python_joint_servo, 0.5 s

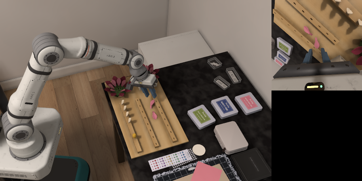R joints -29 25 100 -19 40 -25, 601 243 65, 34 -6 -94, -86 37 -34, 30. Torso joints 290. Base. Camera 642 -741 1258, -7 64 -76, 100 9 -2
arm.servo_j([-0.502, 0.443, 1.740, -0.338, 0.703, -0.443])
arm.gripper.move(0.030)
torso.move(0.290)
base.move(0.000, 0.000, 0.000)

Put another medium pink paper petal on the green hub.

arm.servo_j([-0.507, 0.448, 1.770, -0.391, 0.649, -0.416])
